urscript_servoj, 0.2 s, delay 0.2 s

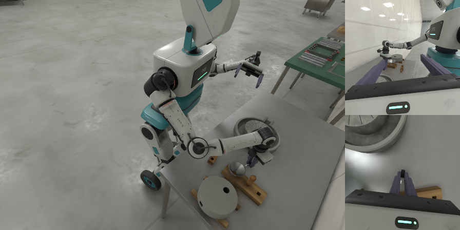R joints 56 12 -55 73 -128 92 -14, 550 -50 791, 9 15 -98, 87 -49 1, 13. L joints -8 42 37 109 -45 98 -50, 321 277 1057, 12 -99 -7, -98 -13 17, 128. Torso joints 334. Base. Camera 435 -739 1599, -36 62 -69, 82 57 8
servoj([0.9749, 0.2139, -0.9572, 1.2800, -2.2379, 1.6056, -0.2453]) # right
rq_move(228) # right
servoj([-0.1347, 0.7245, 0.6411, 1.9051, -0.7860, 1.7083, -0.8654]) # left
rq_move(0) # left
set_torso([0.334])
set_base([0.000, 0.000, 0.0000])

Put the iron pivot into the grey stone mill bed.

servoj([0.9189, 0.1630, -0.9700, 1.4033, -2.3388, 1.6653, 0.1499]) # right
rq_move(255) # right
servoj([-0.1353, 0.7243, 0.6417, 1.9065, -0.7862, 1.7076, -0.8649]) # left
set_base([0.000, 0.000, 0.0002])
